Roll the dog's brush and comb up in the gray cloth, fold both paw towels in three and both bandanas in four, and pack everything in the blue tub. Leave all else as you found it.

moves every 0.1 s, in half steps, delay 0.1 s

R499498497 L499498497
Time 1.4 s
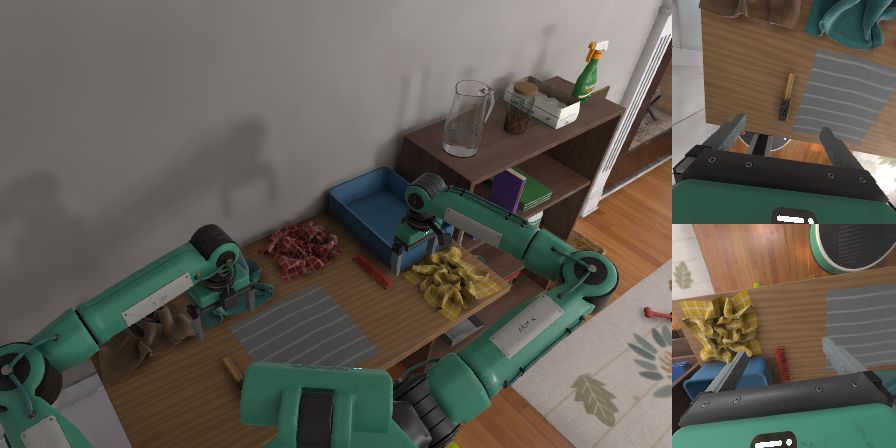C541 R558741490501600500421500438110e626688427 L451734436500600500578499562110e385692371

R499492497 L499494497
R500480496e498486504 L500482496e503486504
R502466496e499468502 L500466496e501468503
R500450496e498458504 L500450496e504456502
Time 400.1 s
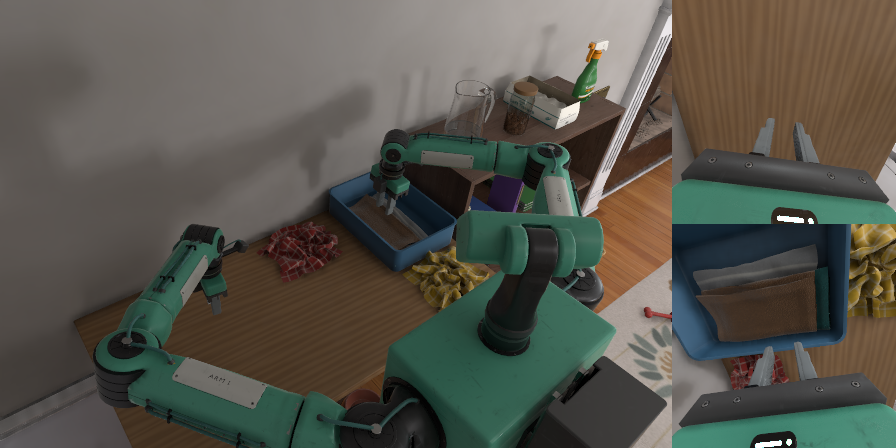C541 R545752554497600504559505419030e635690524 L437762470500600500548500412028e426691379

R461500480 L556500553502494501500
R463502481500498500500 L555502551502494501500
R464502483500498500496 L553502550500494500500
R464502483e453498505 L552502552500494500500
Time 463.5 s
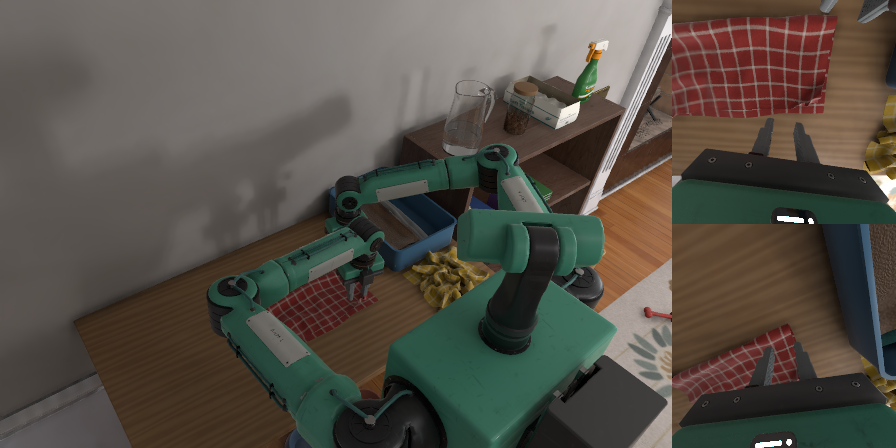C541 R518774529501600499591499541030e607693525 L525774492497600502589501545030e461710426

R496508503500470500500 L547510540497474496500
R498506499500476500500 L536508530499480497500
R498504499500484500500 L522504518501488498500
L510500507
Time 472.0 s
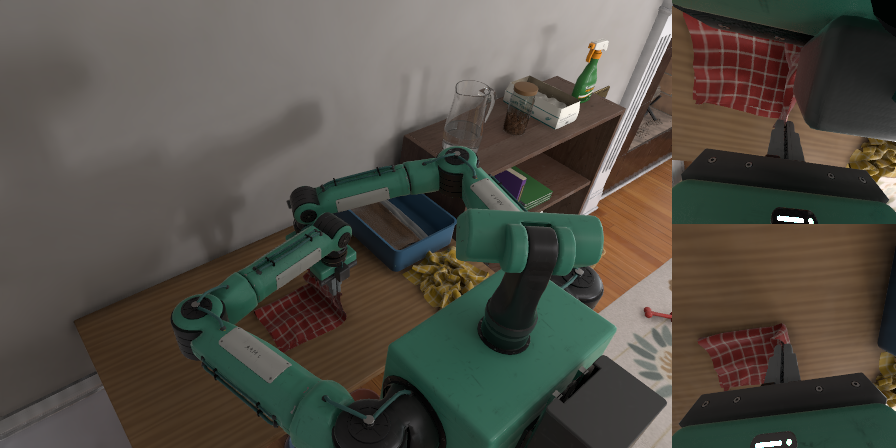C541 R495766511506600505578492562002e580691517 L510765487507600506578491562003e445710411

R465496473509500491500 L466496474508500488500
R464502470507500490500e437496465 L466500474508500488500
R464504470507500490500 L466504474508500488500
R465506473509500491500 L466508474508500488500e468510443
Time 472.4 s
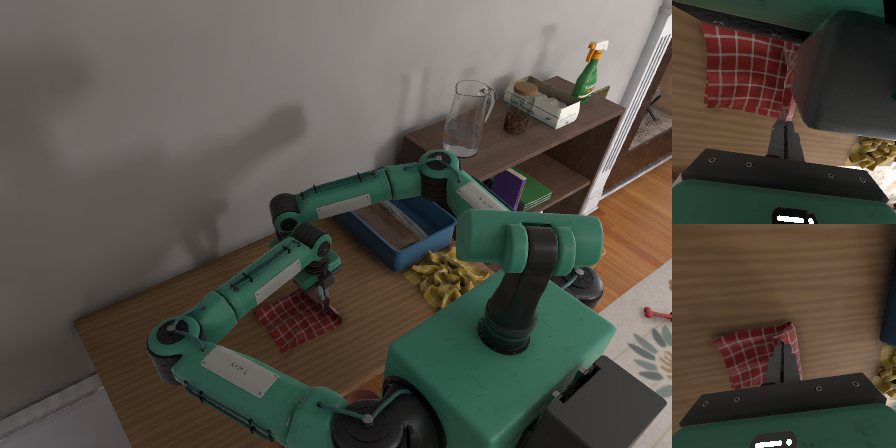C541 R486765504514598511577483561002e568690511 L501764481516598513577480561003e437712399

R465508473509500491500 L466508474508500488500e471512442
R466512474507500490500 L466510474508500488500
R466514474507500490500 L468514475508500488500
R468514475507500490500 L469516477507500490500
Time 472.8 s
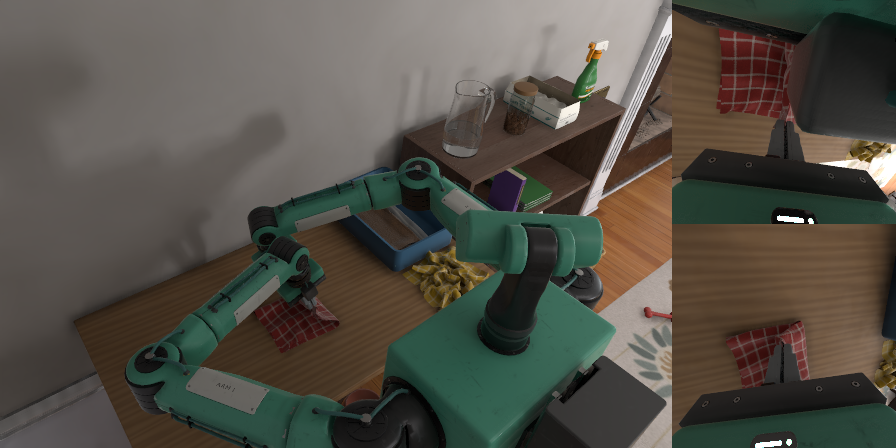C541 R478767498521596517576474560002e556691502 L494766475524595519574469559003e431715386

R469516477508500493500 L471516478507500490500
R471520478507500495500 L473520479507500490500
R472526476505500494500 L474526480506500492500
R473530477505500494500 L476530481506500492500
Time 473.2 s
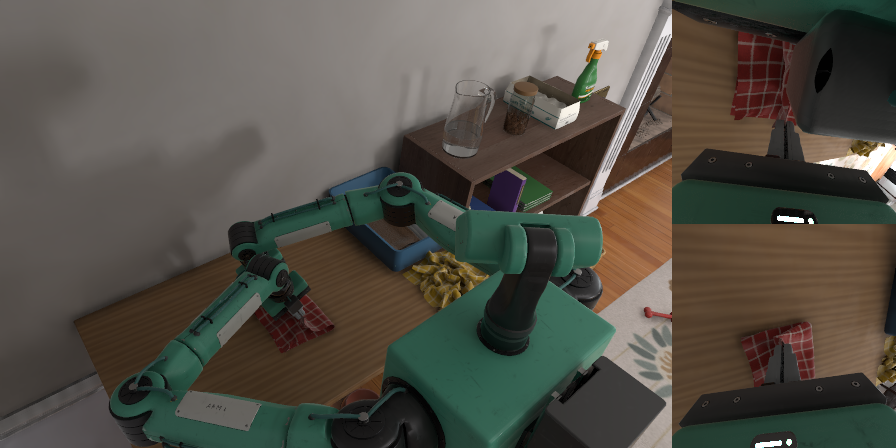C541 R471771494527594521574466558002e545695493 L487770471531592524572461557003e428719375

R474532480505500494500 L476532481506500492500
R478532482505500494500 L478532482506498492500
R478534482505500494500 L480534483505498494500
R480536485505498496500 L481536484505500496500
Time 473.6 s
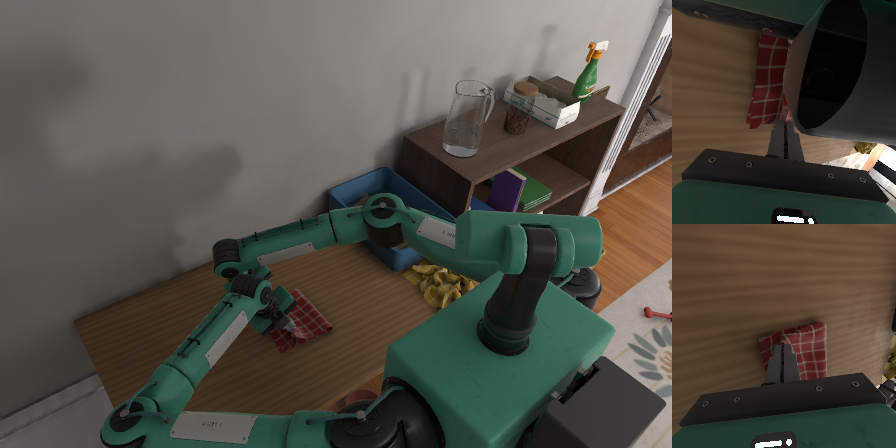C541 R465777490531592524572461557002e537702482 L482776467536589528570455556003e427724365

R482536486504498497500 L482536486504500497500
R488528489503500499500 L489528490502500496500e501508485
R495518493 L495518493501500498500
R501506498 L499508497
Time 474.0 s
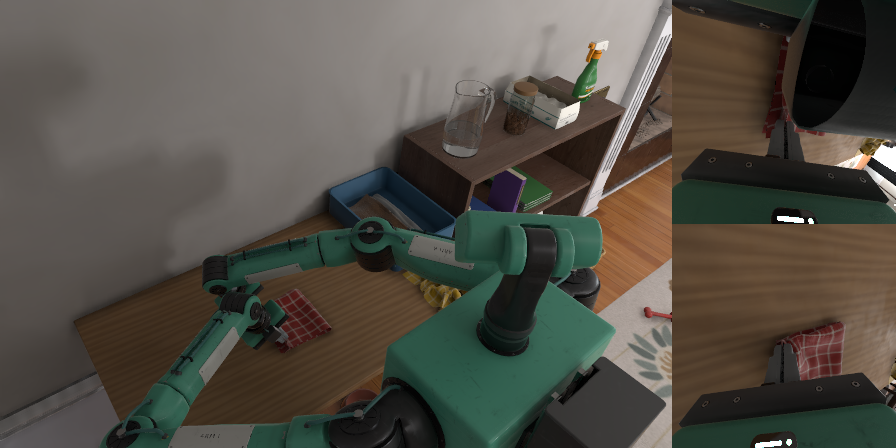C541 R460786486534590527571457556002e531709471 L478785463539587531568450554003e427727359

R503500499 L503502499
hold
hold
hold
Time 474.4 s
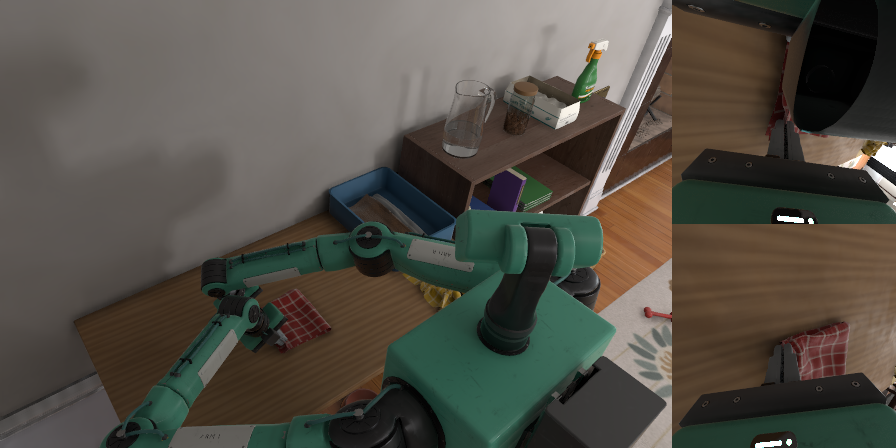C541 R460787486534590527571457556002e530710469 L477786463539587531568450554003e427727359

hold
R506498501 L505498503
R508498502
hold
hold
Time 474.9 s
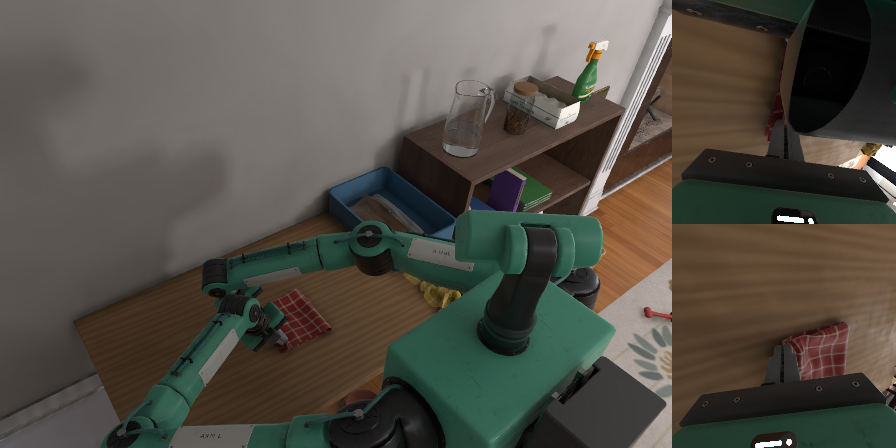C541 R460787486534590527571457556002e531710470 L477786464539587531568450554003e427727359

hold
R503498499500500500513 L503498499500500500512
hold
L503498499
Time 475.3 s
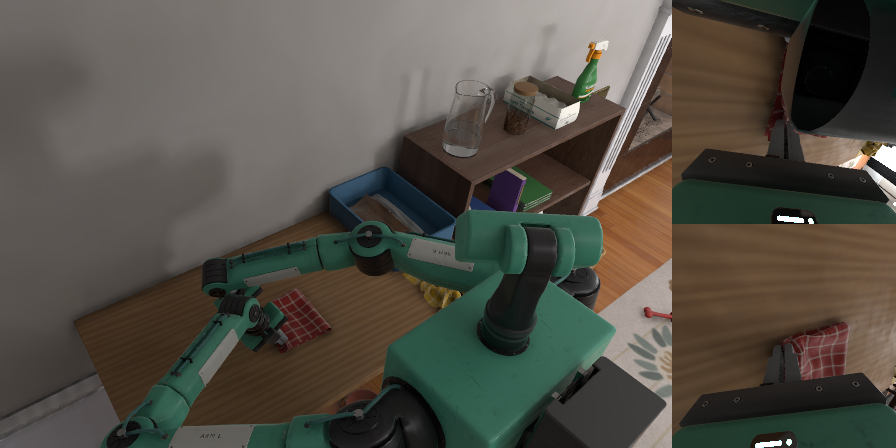C541 R460787486534590527571457556014e531710470 L477786464539587531568450554003e427727359

R505496498
hold
hold
hold
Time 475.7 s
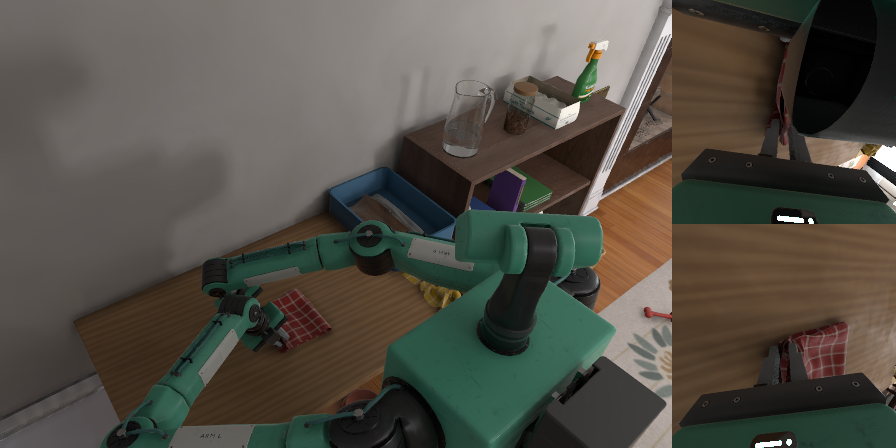C541 R460787486534590527571456556015e531710470 L477786464539587531568450554015e427727359

hold
R498496495499500502500 L498496495499500502500
R494494490498500504500 L493494492498500504500
R488490485496500507500 L487490486497500505500
R486488484494500508500 L483488485496502507500
R489486487494500508500 L486486488494502508500
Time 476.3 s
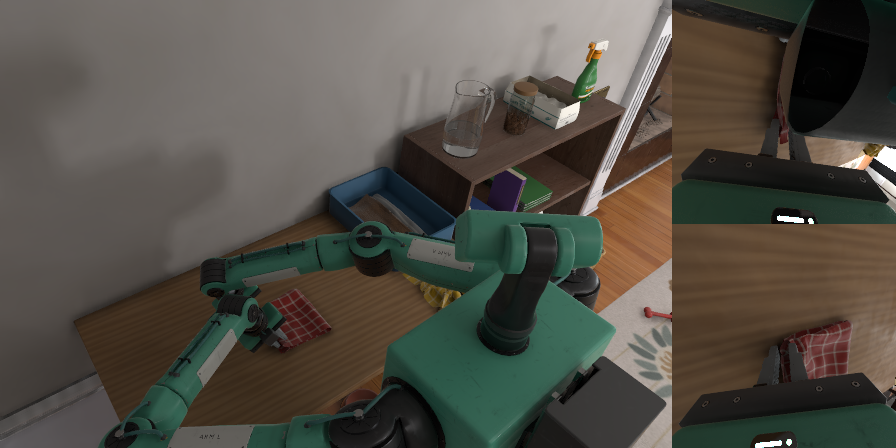C541 R458786484532591526572459556015e530710469 L476785462537588530569452555015e427726358

R494484490493500510508e502486510 L491484491493500510508
R498480495491500513500 L496480494490500515500
R502478496488500514510 L500480496485500520513
R504480500487500516500 L503482499484500523500
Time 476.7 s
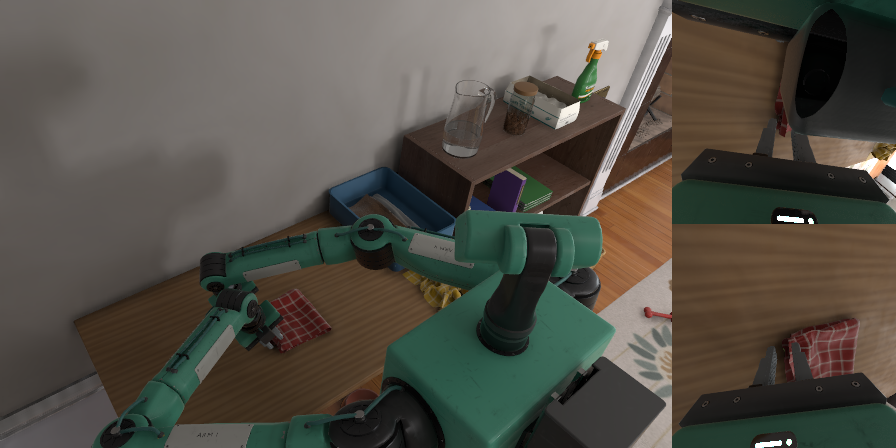C541 R455783482525595521574467558023e532706473 L473782460531592525572461557023e426723359

R508486502487500516511 L504486500484500523510
R513490505487500516500 L510492503484500523500
R519494507487500516500 L513496505485500520500
R518498509489500512500 L514500507488500514500
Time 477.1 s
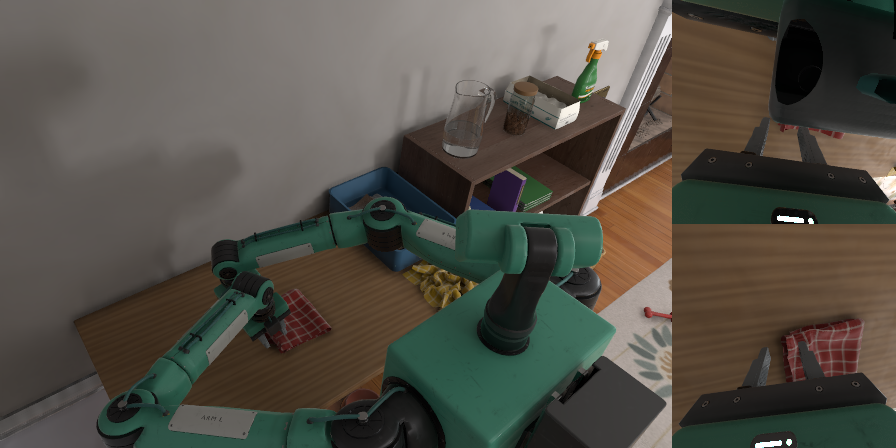C541 R456780482514598512577481561042e539703484 L473779460515598513577480561042e426718369

R514498507494500508500 L512500506493500510500
L508500502495500504500
hold
hold
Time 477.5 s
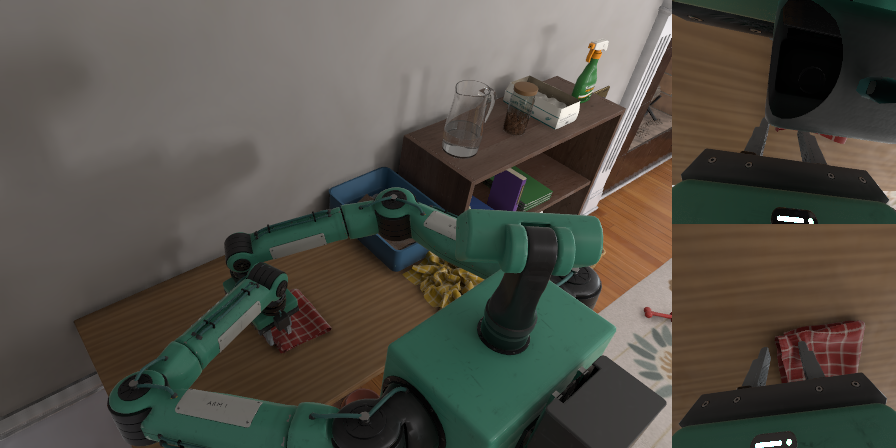C541 R459780484508599507578489562042e544703491 L475780461508599507578489562042e428717375

hold
R509504500 L503504499e502498505
R511510501500500500508 L503510499500500500504e501500503
R513518502 L501518498
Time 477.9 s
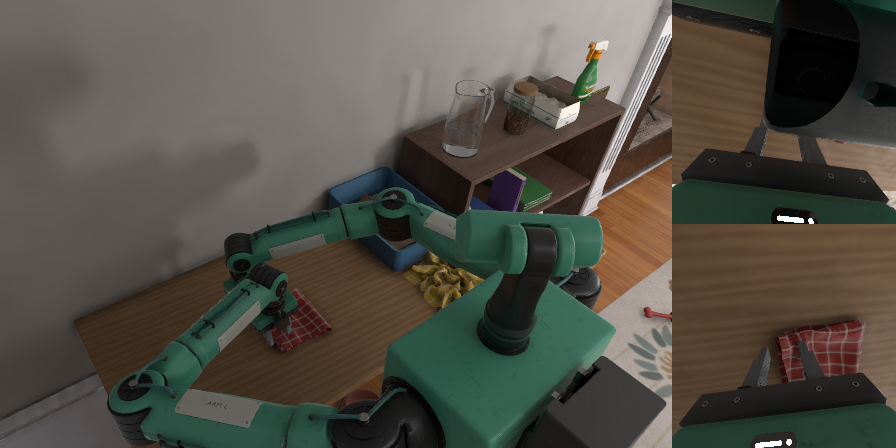C541 R459781484508599507578489562042e544703491 L475780461508599507578489562042e428717376

R511522501 L501522498
R509524500e496512495 L501524498
R504522500 L503522499
R503514499 L503516499
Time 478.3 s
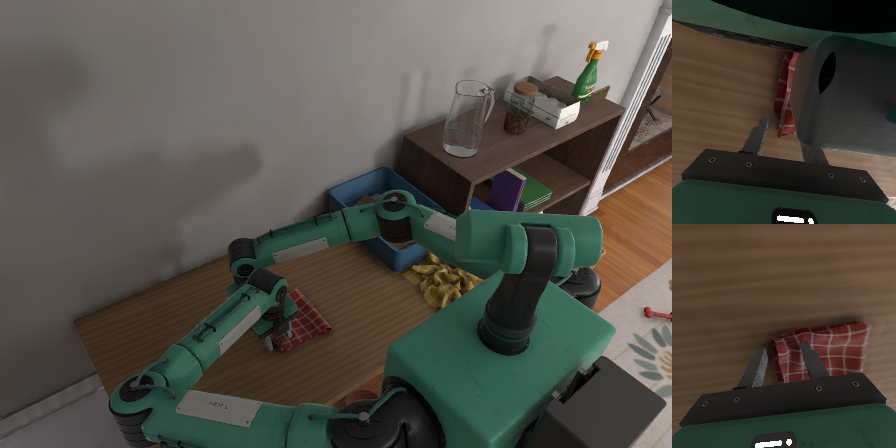C541 R461786484509599507578489562050e545705492 L475785461509599507578489562046e428719375

R503508499 L503508499
hold
hold
hold
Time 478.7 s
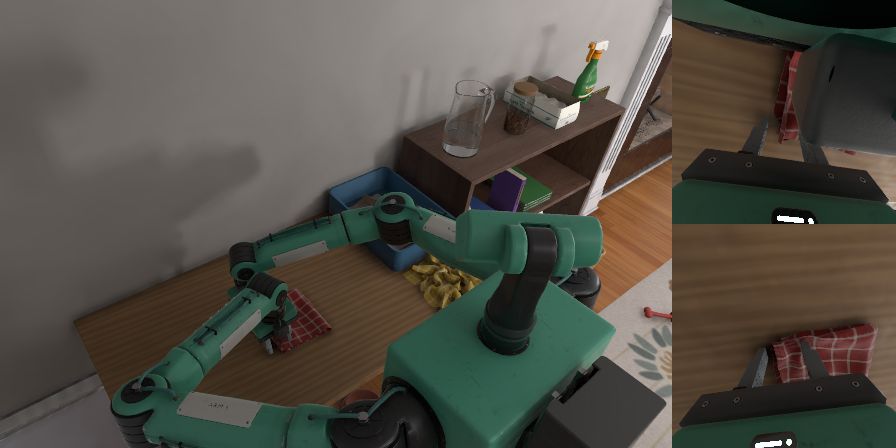C541 R461788484508599507578489562050e545706491 L475787461508599507578489562046e428720375

R503500499 L503500499
R503502499 L502502501
R504504500 L502504501
R504504500 L504506500
R504504500 L504506500
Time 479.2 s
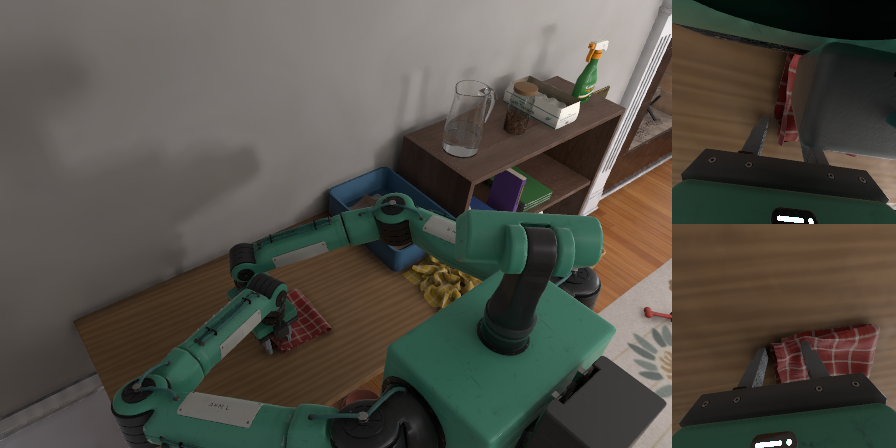C541 R461789484508599507578489562050e545707491 L475788461508599507578489562046e429721375

R503504499 L504506500
R503504499
R502506501 L503506499
R504506502498500499496
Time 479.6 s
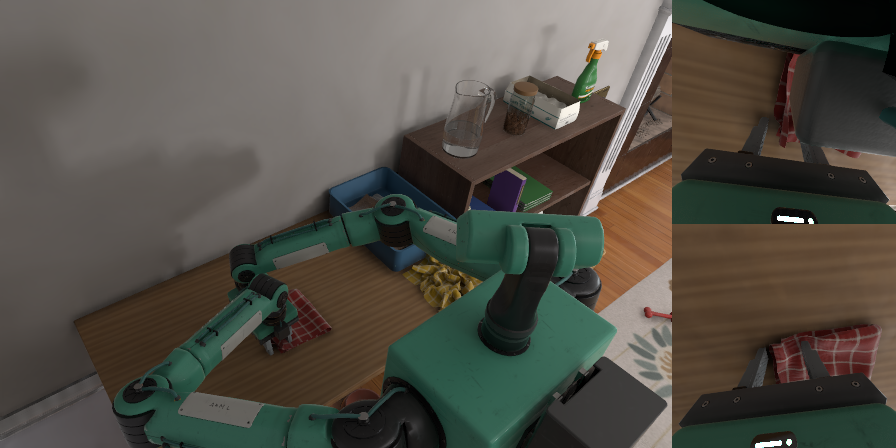C541 R461790484508599507578489562050e545708491 L475789461508599507578490562046e429721376

R505506503
R507504504500500500496 L504506500500500500496
R509504505 L505506503
R509504505501500498493 L509504505501500498496
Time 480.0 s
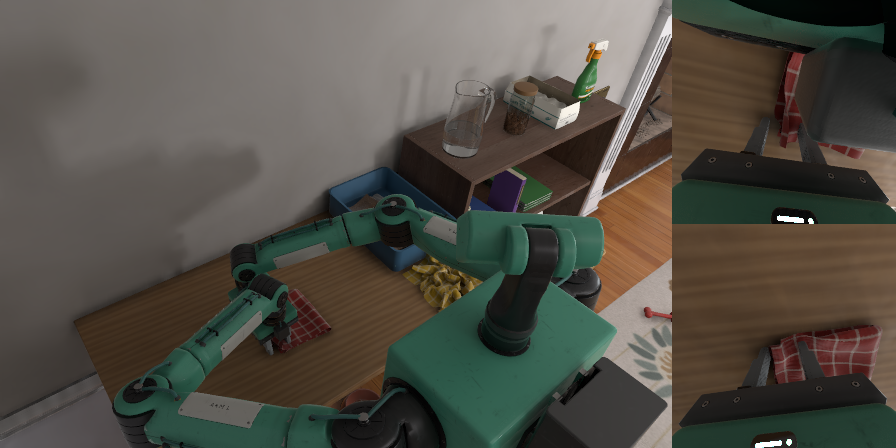C541 R461790484508600506578490562043e545708492 L475789461507600506578491562042e429721376

R511504505501500498500 L511504505
R510504507501500498497 L511502505501500498495
R512504508 L512502506
R512504508501500498495 L509502505501500498496
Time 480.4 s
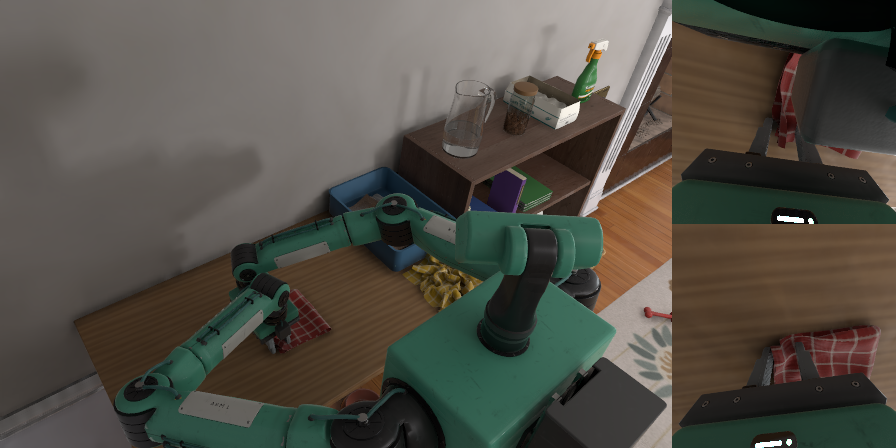C541 R461790485508600506578490562034e546708492 L476789461507600506578491562034e429721377

R512504508 L509504505
R511502505503500499495 L507504504501500498495
R512502506 L509504505
R510504507501502498496 L509502505503500499494
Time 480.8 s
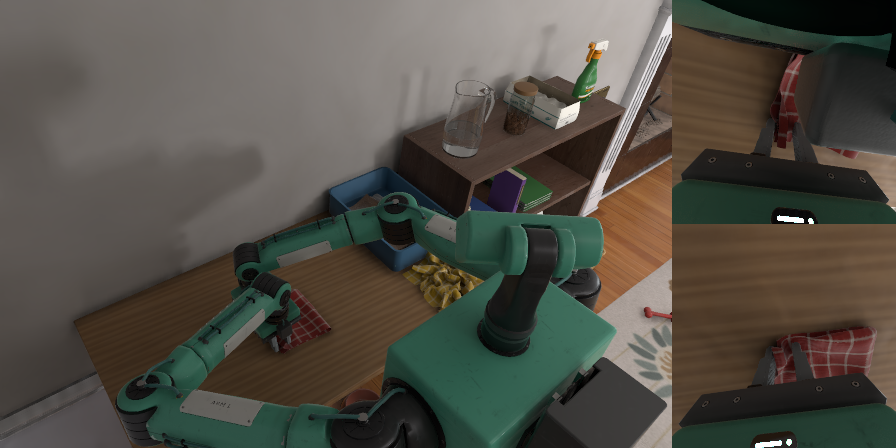C541 R463790486507600506578490562025e547708493 L477789462508600506578491562026e429721378

R510504507 L511502505
R510504507501500498496 L509504505501500498496
R510504507 L509504505
R509502505500500500494 L508504506500500500495
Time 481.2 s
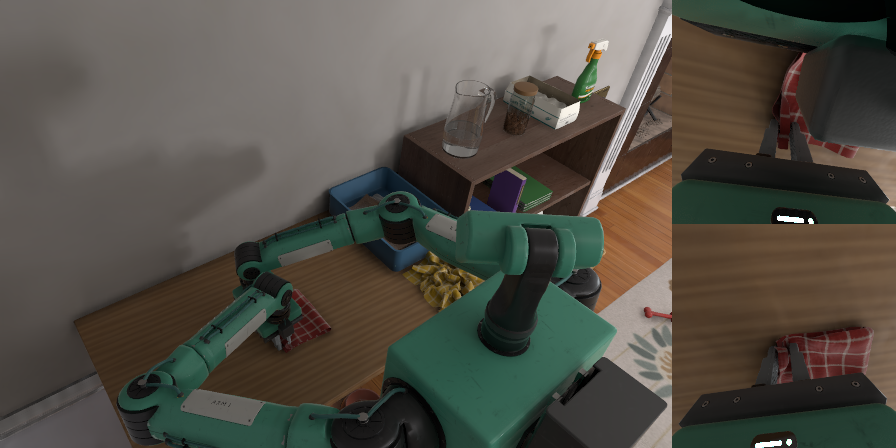C541 R464790486508599506578490562018e547708494 L478789463508600506578490562017e430722378

R509504505 L508502506
R509504505500500500497 L507504504500500500496
R507504504
R507504504501500498495 L505504503500500500494
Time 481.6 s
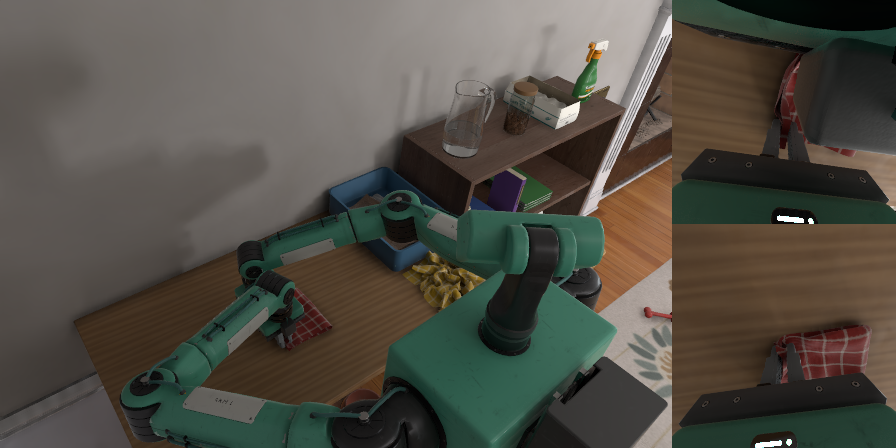C541 R465790487508600506578490562009e548708495 L479789464508599506578490562012e430722380

R509504505500500500495 L507504504500500500494
R509504505500500500500 L507504504500500500495
L506504501500500500495
R505504503 L503506499
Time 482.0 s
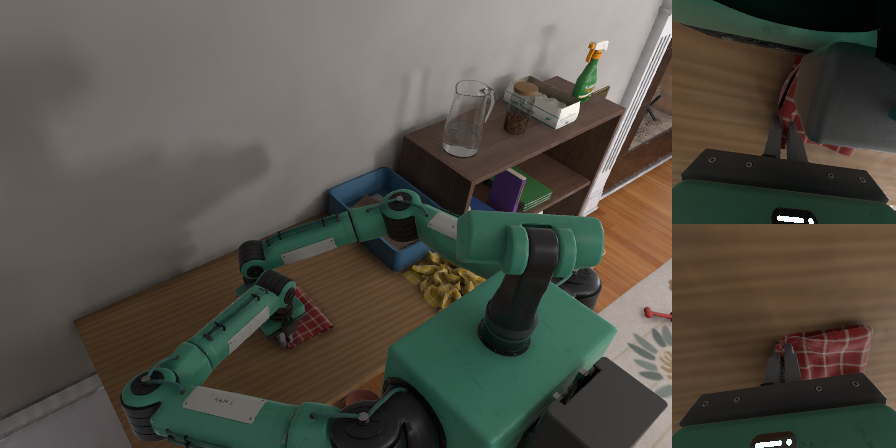C541 R465790488508599506578490562004e549708496 L480789464508599507578489562008e431722380

R504504502500500500490
hold
L501504498
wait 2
R504502502
R504496502 L503498499
R504488502501500498500 L503488499500500500500
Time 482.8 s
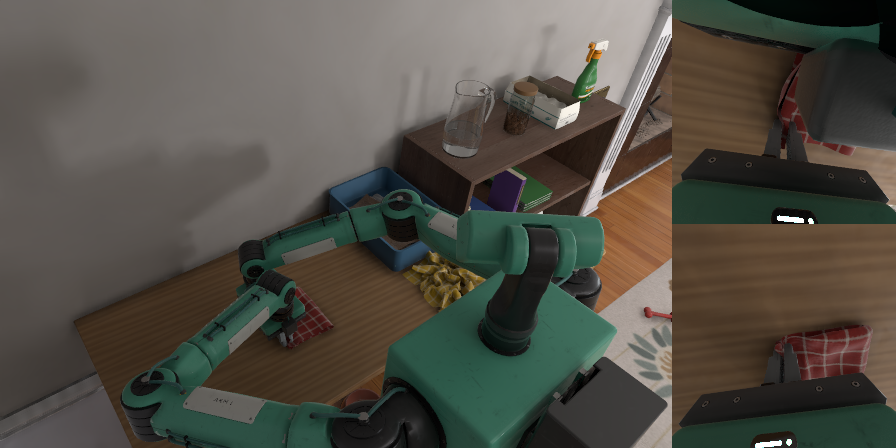C541 R466790488508599506578490562003e549708496 L480789464508599507578489562008e431722380

R505474503504500497500 L505476503
R508460502 L507464504501500498500
R512456504503500499500 L510456503502500496500
R512454506502500496500 L511454505502500496500
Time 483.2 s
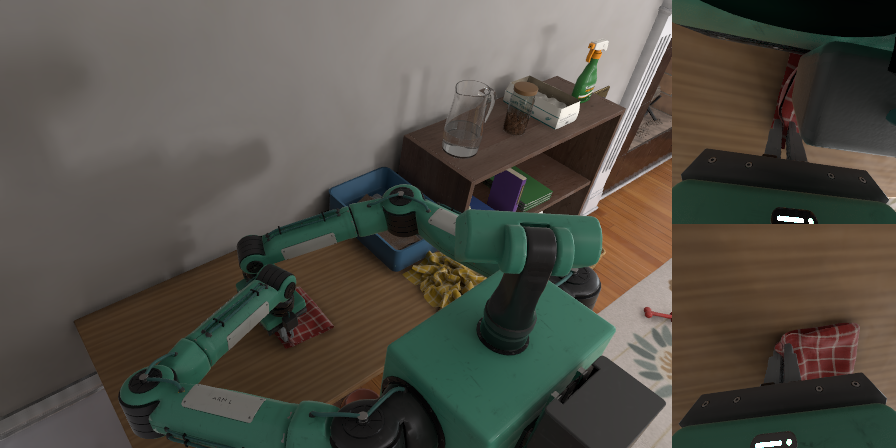C541 R466786489510599508578488562003e550705497 L480785465509599507578488562008e430721380

R516452508503500495500 L513452509502500496500
R518452509503500495500e508468506 L519450512502500496500
R522450514504500497500 L522450514504500497500
R526448515505500496500 L524448515504500497500
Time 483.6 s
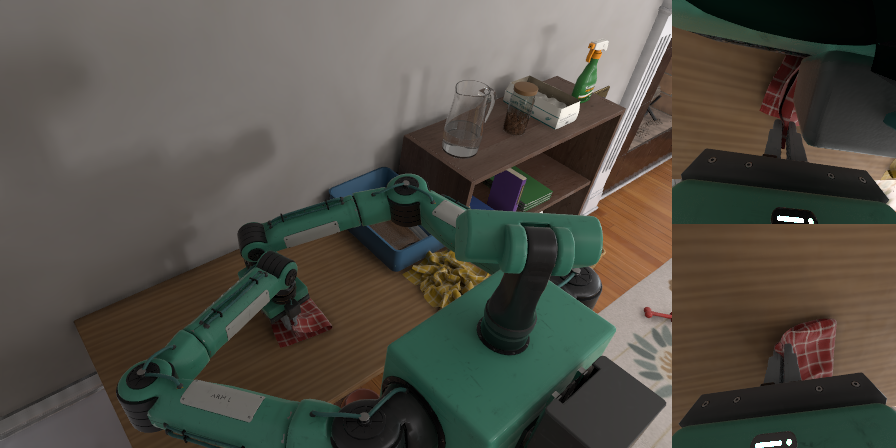C541 R469776491512599510577484562003e551699499 L483775467512599509577485561007e430717381

R527448518503502495500 L527448518503500495500
R527448518503502495500 L528450519503500495500e507480526
R527452521502500496500 L528454519
R529454522502500496500 L530454520504500497500
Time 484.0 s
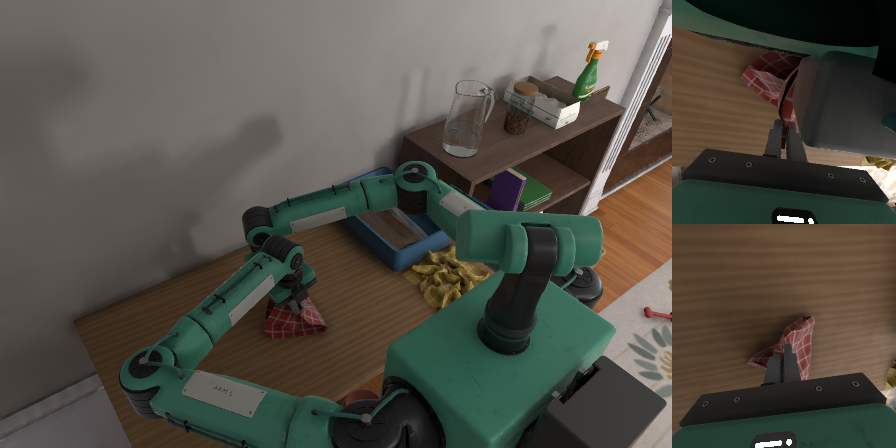C541 R474764495516598513577480561003e555692502 L488763471515598512577481561007e431714385

R531458523502500496500e519472512 L530456524
R532460525504500497500 L532460525502500496500
R533460528504500497500 L533462528
R532464530502500496500 L532466530502502496500
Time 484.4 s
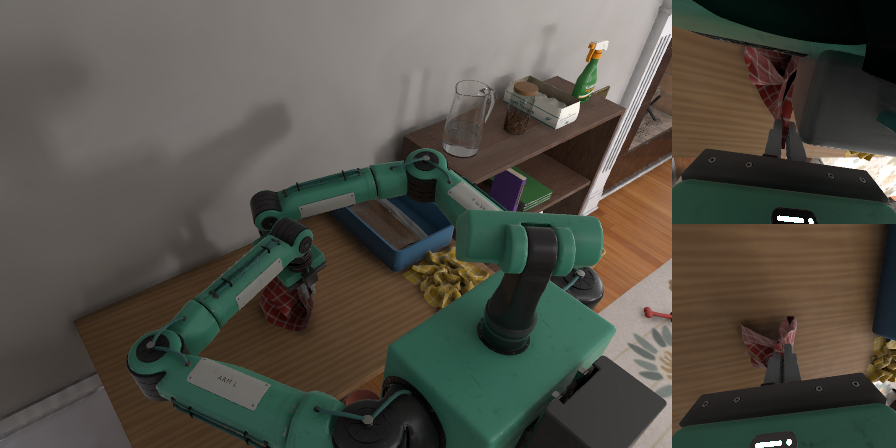C541 R480756500517597514577478560003e560685505 L494755477518598513576478561007e433710392

R527472523 L526474524
R518484514 L518484514503500499500
R508492506
R504496502 L503496499
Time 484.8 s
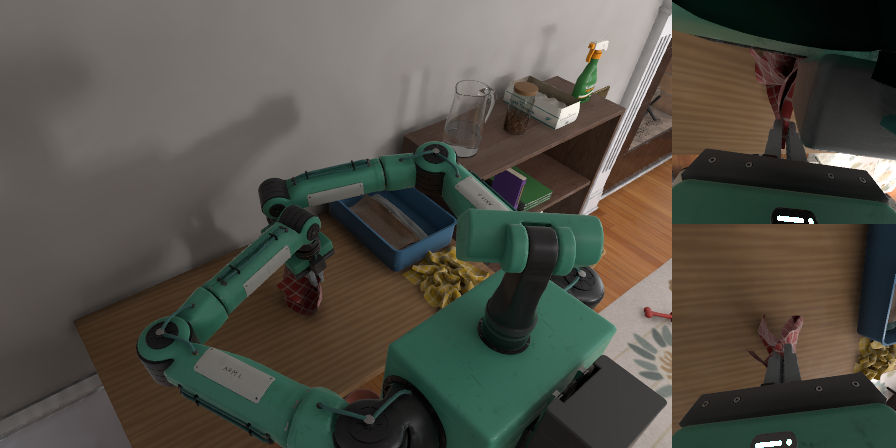C541 R484751505519597515576476560003e565682508 L498750481519597514576476560007e436708397

hold
hold
hold
hold
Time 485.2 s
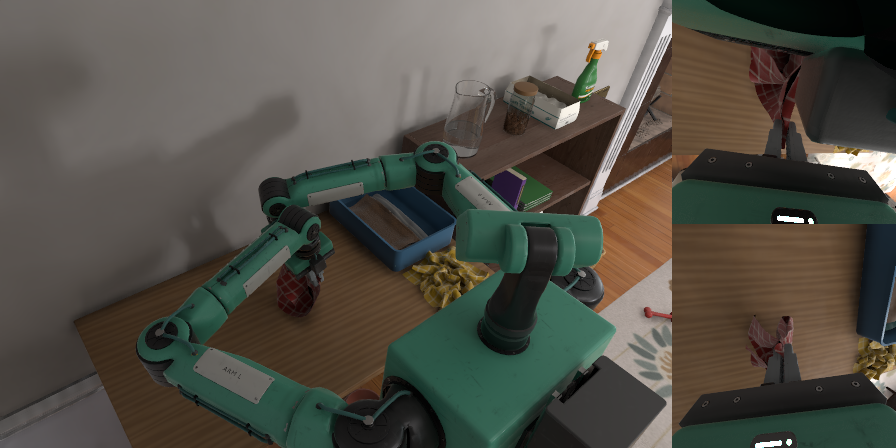C541 R484751505519597515576476560003e565682509 L498750481519597515576476560007e436708398

hold
hold
hold
hold
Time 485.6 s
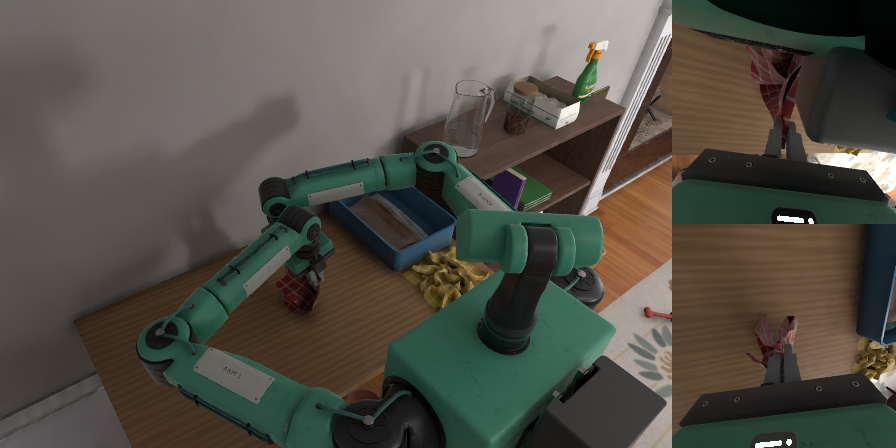C541 R484751505519597515576476560003e565682509 L498750481519597515576476560007e436708398

hold
hold
hold
L503498499
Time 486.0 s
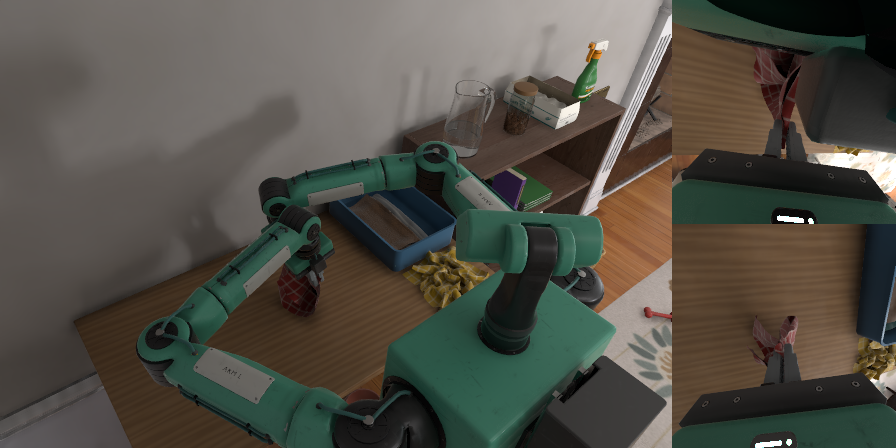C541 R484751505519597515576476560003e565682509 L498750481519597515576476560007e436708398

hold
hold
hold
hold
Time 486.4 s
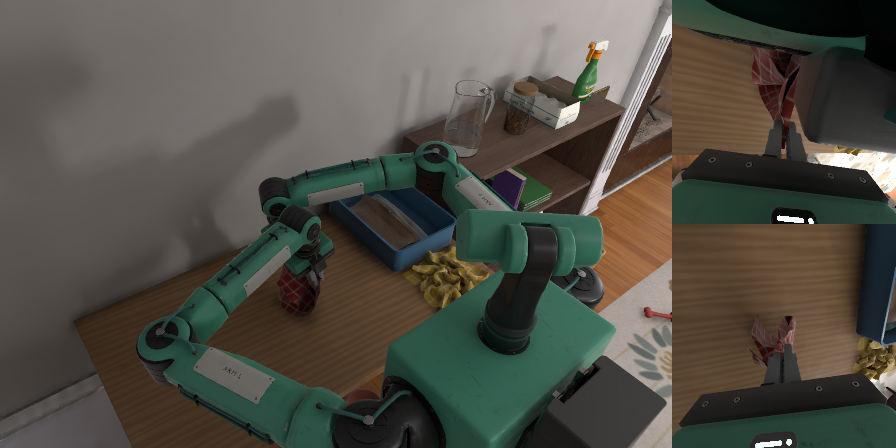C541 R484751505519597515576476560003e565682509 L498750481519597515576476560007e436708398

hold
hold
hold
hold
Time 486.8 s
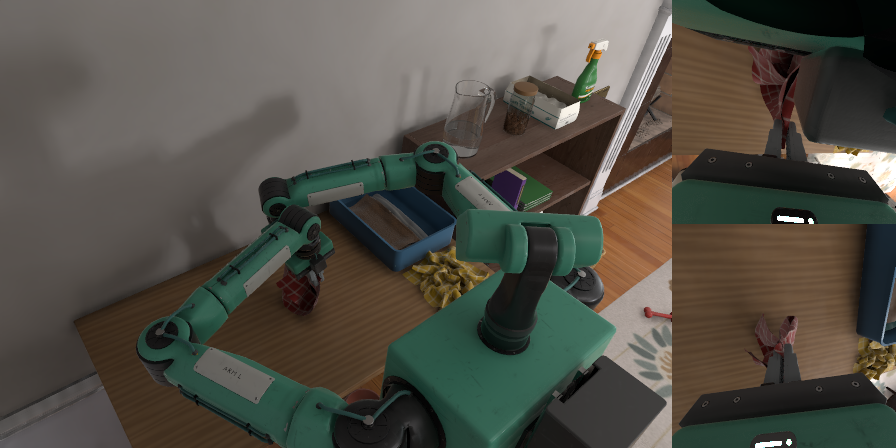C541 R484751505519597515576476560003e565682509 L498750481519597515576476560007e436708398

hold
hold
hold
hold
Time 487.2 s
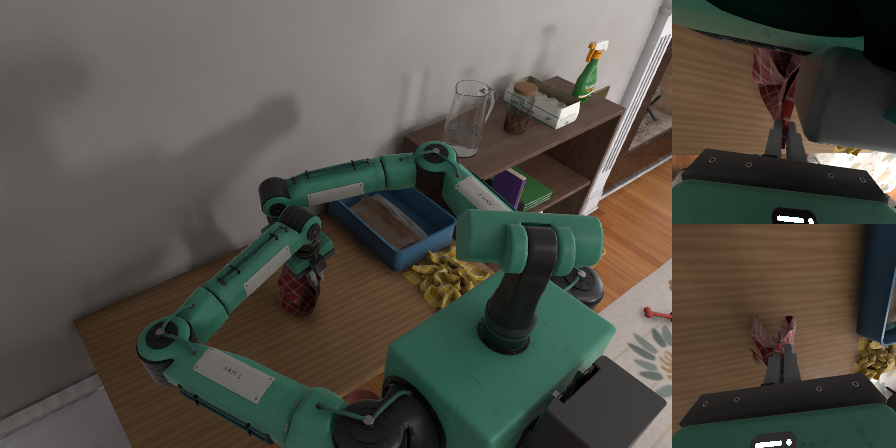C541 R484751505519597515576476560003e565682509 L498750481519597515576476560007e436708398

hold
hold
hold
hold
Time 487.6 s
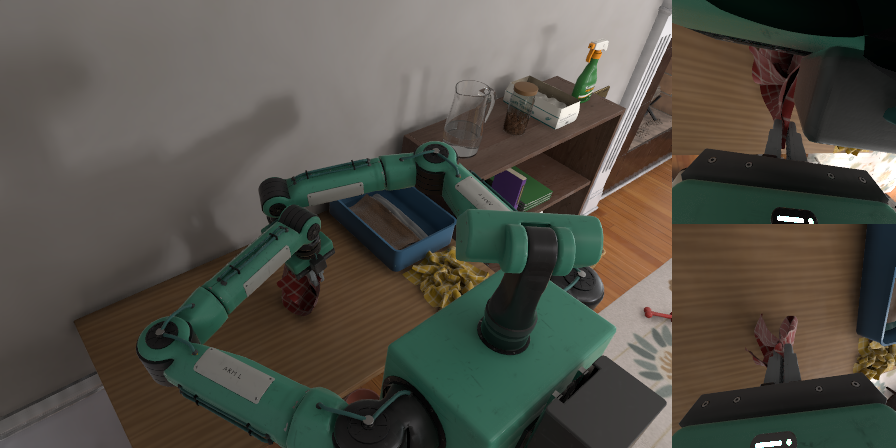C541 R484751505519597515576476560003e565682509 L498750481519597515576476560007e436708398

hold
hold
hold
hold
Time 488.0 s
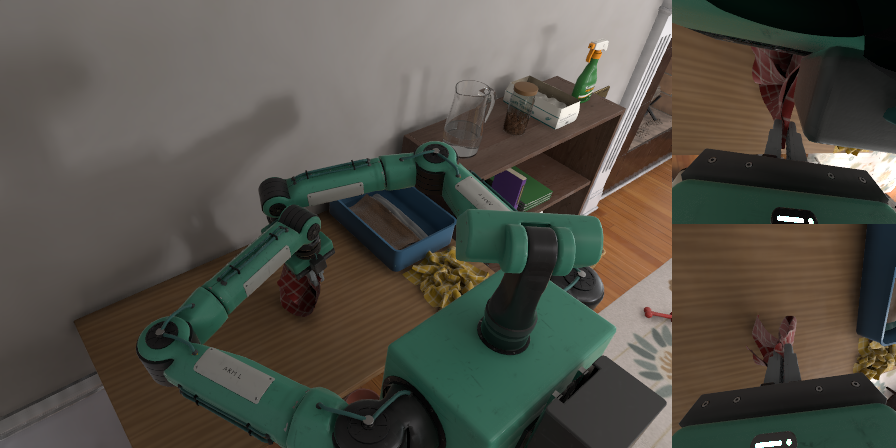C541 R484751505519597515576476560003e565682509 L498750481519597515576476560007e436708398

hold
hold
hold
R517498498 L517498498
R533498497 L533498497499500502500
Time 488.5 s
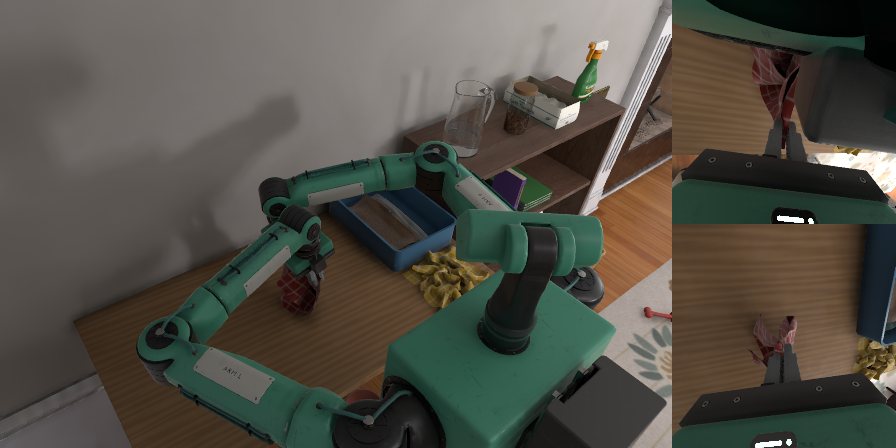C541 R484751505519597515576476560003e565682509 L498750481519597515576476560007e436708398

R552498500 L552500500
R561498504499500502500e548492525 L560500502497500501500
R557498507 L558500505497500501500
R548500507499500502500 L548500507498500504500
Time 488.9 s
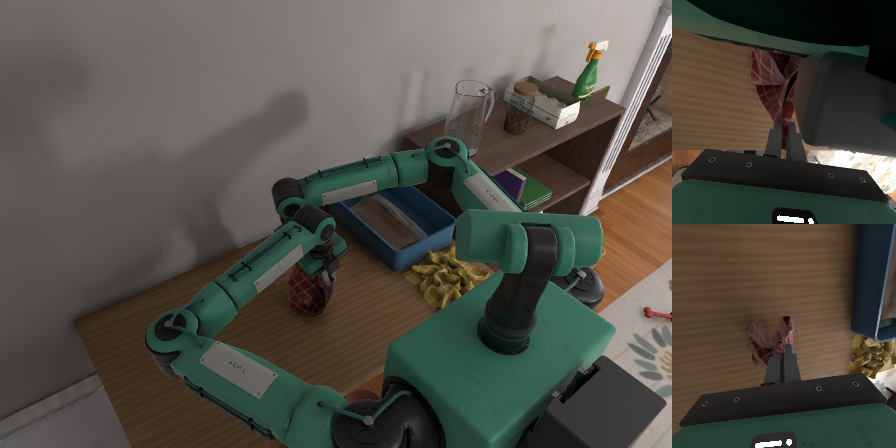C541 R492751505518597515576476560003e574681513 L506750481518597514576477560007e439708403

R535500507497500501500 L535500507e521492529
R523500507497500501500 L523500507499500502500
R511504514 L511504513
R501510521 L502510519
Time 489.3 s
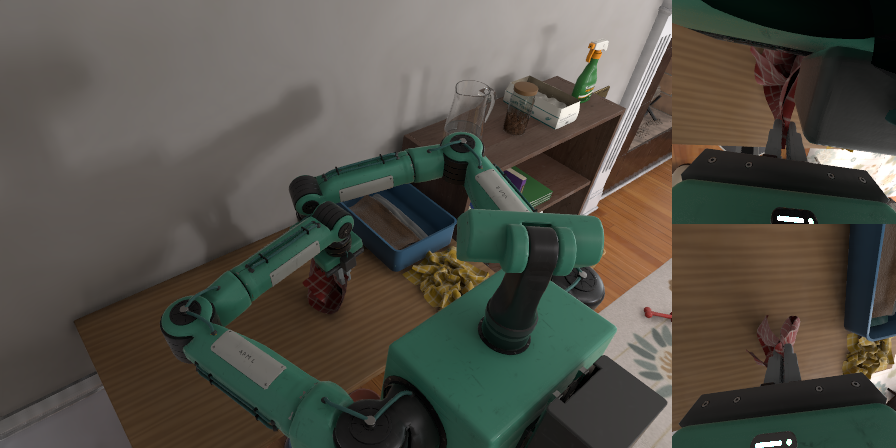C541 R501751507517598513576479561003e582681517 L515750484516598513577479561007e443707409

R492514525 L492514525
R486514527 L486516527
R483512525 L483514525
R479508523503500499500 L481510524503500499500
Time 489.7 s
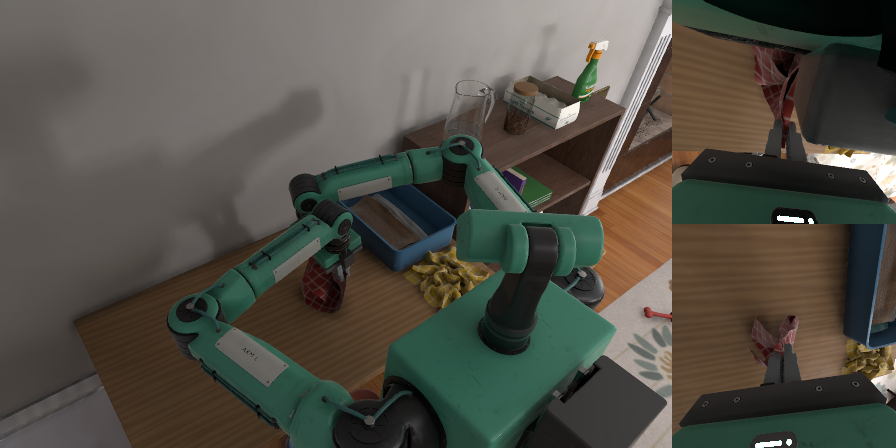C541 R500754513517598513576479561003e581683517 L514753489516598512577480561007e446708412

R477506522e468504488 L477506522504500497500
R477506519504500497500 L477506519
R478508516 L478508516502500496500
R481510511504500497500 L483512511504500497500
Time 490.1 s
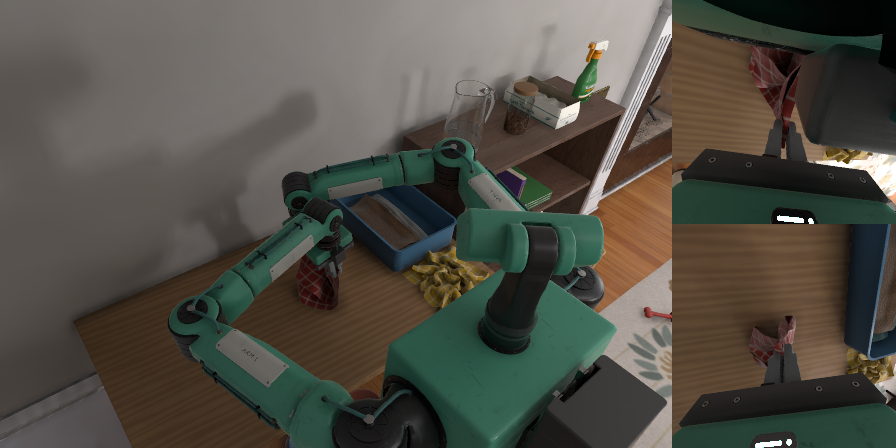C541 R495756518518597514576477560003e576684515 L509755494518597514576478560007e446710411

R484514505505500496500 L483514502504500497500
R482516495505500496500 L483516494505500496500
R481520488505500496500 L481520488505500494500
R479524485505500494500 L478524486505500494500
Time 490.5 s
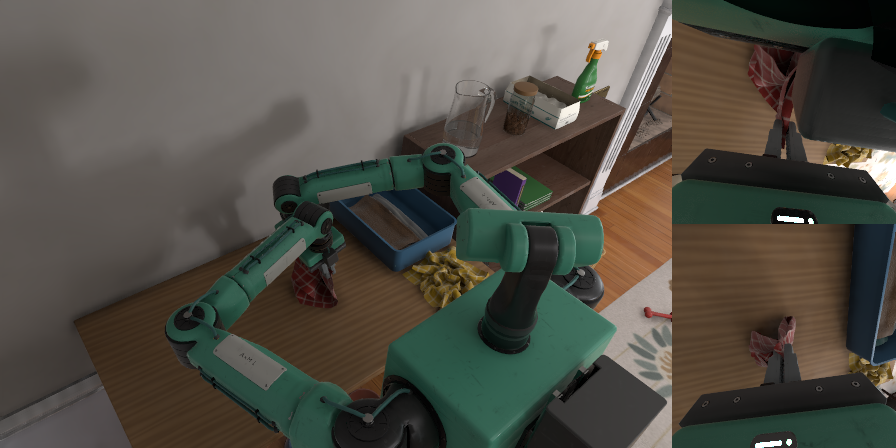C541 R492759519521596516576474560003e571686512 L506758496520597515576475560007e444712409

R479528485505500494500 L479526485504500493500
R480528483505500496500 L478528482503500495500
R479528480505500496500 L479528480505500496500
R479528480505500496500 L480528478e482516466
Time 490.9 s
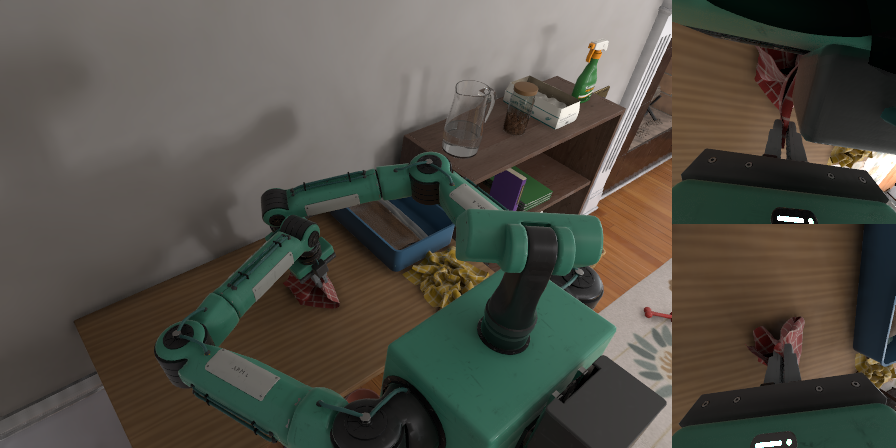C541 R486766516525595520574468559003e563690508 L500765492525595519574469559007e440718402

R477530479504500497500 L478530477502500496500e484514469
R477530479504500497500 L477532479502500496500
R480532478504500497500 L477532479503500495500
R480530478504500497500 L480530478
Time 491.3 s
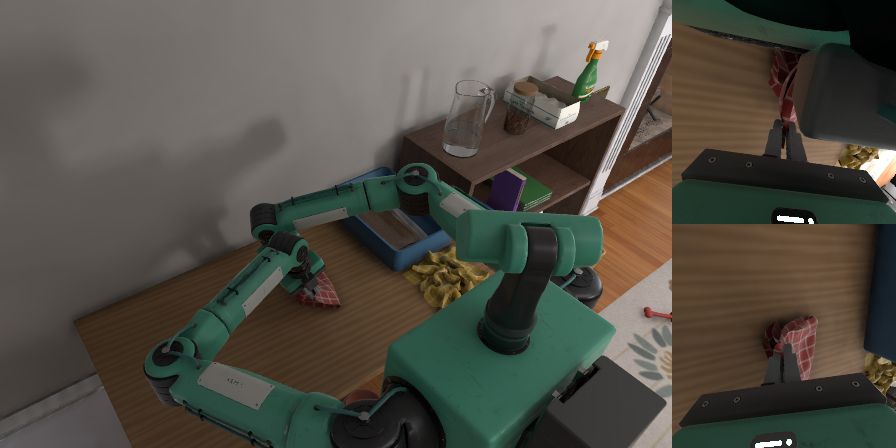C541 R481772512528594522573465558003e556695503 L495771488527594521574465558007e437721395

R481528481502500496500e463522467 L481528479504500497500
R483528480 L482528482
R484524483 L482526482
R484524483 L484524483
